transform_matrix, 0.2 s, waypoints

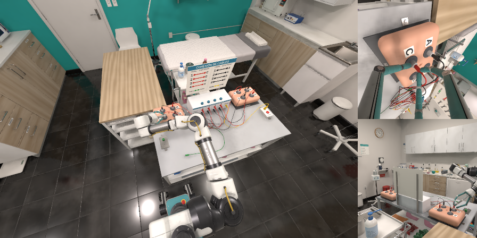R 749 -50 123, 51 -53 -68, 52 -45 73, 24, tips 0 -26 200, 6 12 200, -10 12 201. Base. Camera 143 -22 975, 53 -15 -84, -27 -96 0
matrix: 0.689 0.516 0.508 0.749 0.723 -0.447 -0.527 -0.050 -0.045 0.731 -0.681 0.123; gripper: 0.024; thumb: 0.000 -0.026 0.200; index: 0.006 0.012 0.200; middle: -0.010 0.012 0.201
base: 0.000 0.000 0.000

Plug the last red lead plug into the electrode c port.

matrix: 0.688 0.527 0.499 0.747 0.724 -0.451 -0.522 -0.049 -0.050 0.720 -0.692 0.113; gripper: 0.010; index: 0.002 0.003 0.199; middle: -0.003 0.004 0.199
